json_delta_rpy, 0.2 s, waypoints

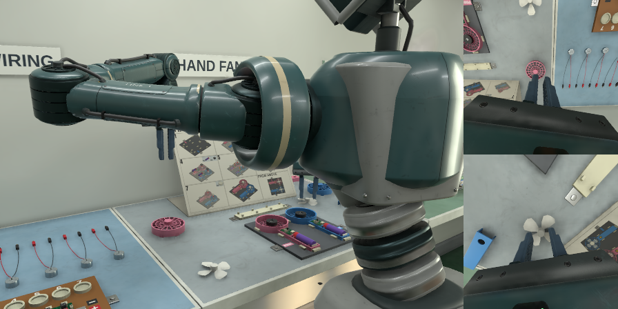R 549 -172 28, 0 0 -100, 43 90 0, 32. L 380 328 232, 1 0 -100, 0 100 0, 12. Base. Camera -486 440 417, 93 -30 -21, -31 -95 1

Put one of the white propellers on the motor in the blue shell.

{"right": {"position": {"x": -0.1, "y": 0.0, "z": -7.8}, "rotation": {"roll": 0.0, "pitch": -0.1, "yaw": 0.0}}, "left": {"position": {"x": 0.0, "y": 0.0, "z": -0.1}}}
